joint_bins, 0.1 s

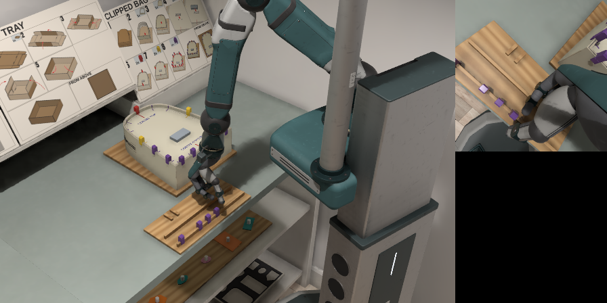R joints -54 40 132 1 37, 235 297 855, -52 -10 -85, 80 29 -52, 16, tips 21 8 124, 20 38 112, 6 40 64. Torso joints 717. Base. Camera -830 993 1979, 65 -46 -60, -57 -82 1

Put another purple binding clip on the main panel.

128 130 127 127 130 42 128 128 128 128 128 128 128 128 128 128 128 128 128
